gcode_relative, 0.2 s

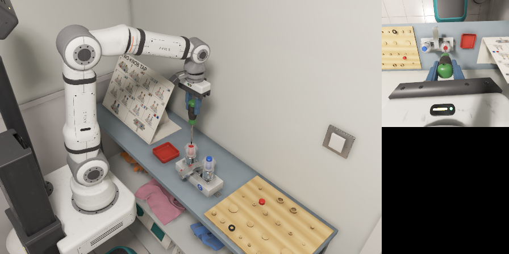R 447 -85 1170, -4 0 -100, -4 100 0, 31. Base. Camera -249 -807 1873, 54 57 -62, 74 -68 2

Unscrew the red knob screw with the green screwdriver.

G91 G1 X-0.1 Y0.1 Z-7.2 A0.0 B0.0 C0.0 S21.6
